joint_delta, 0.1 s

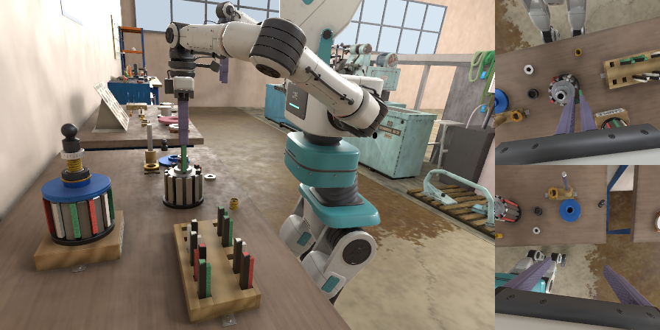R joints -8 126 36 96 -49 107 -153, 350 -368 349, 0 0 -100, 0 -100 0, 128. L joints 118 25 -102 83 -65 93 62, 492 116 212, 0 0 -100, -11 99 0, 12. Torso joints 342. Base. Camera 446 897 419, -16 -93 -33, -99 15 6

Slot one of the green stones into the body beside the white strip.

L498500499501498498501495 B500500500
